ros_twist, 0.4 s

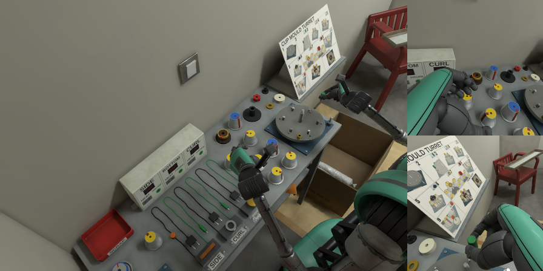R 492 -193 157, 69 15 -71, 22 -97 1, 3, tips 15 34 124, 16 59 125, 7 45 63, -10 43 56, -22 42 51. L 413 270 232, 13 -70 -71, -99 -17 -1, 66, tips 15 -7 125, 21 -88 126, 4 -88 125, -12 -88 122, -27 -90 109. Base. Camera 49 647 1000, 55 -30 -78, -58 -81 -10

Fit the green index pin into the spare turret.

right_twist: {linear: {x: -0.044, y: 0.153, z: -0.041}, angular: {x: 0.00, y: 0.01, z: 0.68}}
right_gripper: {position: 0.000}
right_thumb: {thumb_x: 0.000, thumb_y: 0.000, thumb_z: 0.000}
right_index: {index_x: 0.000, index_y: 0.000, index_z: 0.000}
right_middle: {middle_x: 0.000, middle_y: 0.000, middle_z: 0.000}
right_ring: {ring_x: 0.000, ring_y: 0.000, ring_z: 0.000}
right_little: {little_x: 0.000, little_y: 0.000, little_z: 0.000}
left_twist: {linear: {x: 0.000, y: 0.000, z: 0.000}, angular: {x: 0.00, y: 0.00, z: 0.00}}
left_gripper: {position: 0.066}
left_thumb: {thumb_x: 0.000, thumb_y: 0.000, thumb_z: 0.000}
left_index: {index_x: 0.000, index_y: 0.000, index_z: 0.000}
left_middle: {middle_x: 0.000, middle_y: 0.000, middle_z: 0.000}
left_ring: {ring_x: 0.000, ring_y: 0.000, ring_z: 0.000}
left_little: {little_x: 0.000, little_y: 0.000, little_z: 0.000}
cmd_vel: {linear: {x: 0.000, y: 0.000}, angular: {z: 0.000}}
